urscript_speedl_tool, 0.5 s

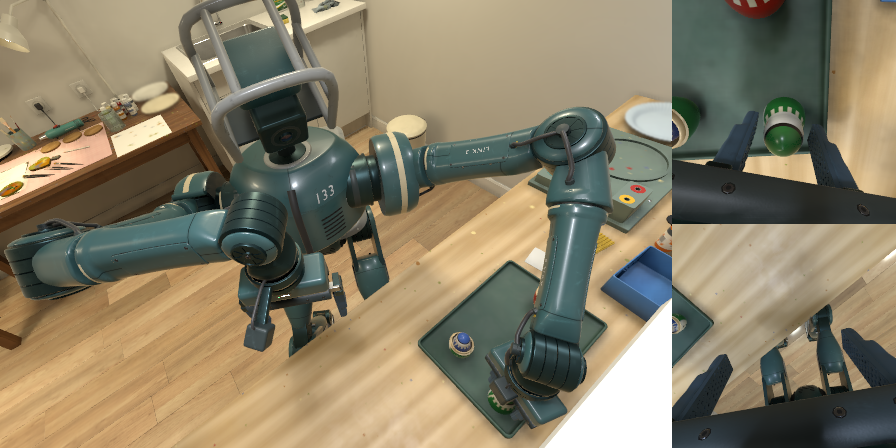R -124 437 207, 0 100 0, -99 0 -12, 110. L 200 664 131, -1 100 1, 32 1 -95, 51. Base. Camera 1485, -12 74 66, 99 17 0

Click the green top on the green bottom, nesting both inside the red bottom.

speedl(in_tool([0.000, 0.000, 0.000, 0.00, 0.00, 0.00]), a=5) # right
rq_move(0) # right
speedl(in_tool([0.001, -0.001, 0.000, -0.01, 0.00, 0.00]), a=5) # left
rq_move(185) # left
set_base([0.000, 0.000, 0.000])
